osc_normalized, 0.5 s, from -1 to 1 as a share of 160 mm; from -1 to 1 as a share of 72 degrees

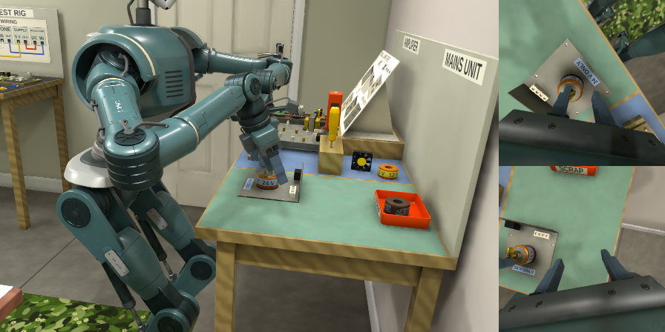R 411 -183 918, 37 18 -91, 44 -90 0, 70. L 343 10 878, 1 0 -100, -60 80 -1, 39. Base. Camera 496 -1103 1267, -15 93 -34, 98 17 5

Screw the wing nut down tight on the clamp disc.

[0.000, 0.000, 0.000, 0.000, 0.000, 0.000, -0.27, 0.083, 0.146, 0.004, 0.003, 0.003, 0.204, 0.30, 0.000, 0.000, 0.000]
